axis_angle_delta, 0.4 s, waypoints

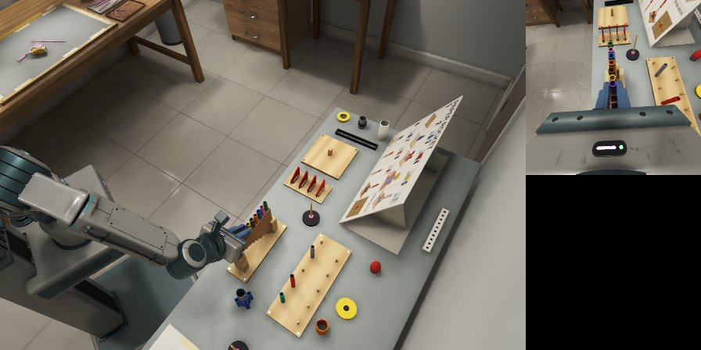R 453 -364 935, 70 26 -67, 34 -94 0, 11. Base. Camera 336 -794 1785, 25 52 -81, 82 -56 -11

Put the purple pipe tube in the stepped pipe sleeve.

position: 0.0 0.1 -0.6; rotation: 0.67 0.51 -0.54 0.1; gripper: 0.7
base: 0.0 0.0 0.0
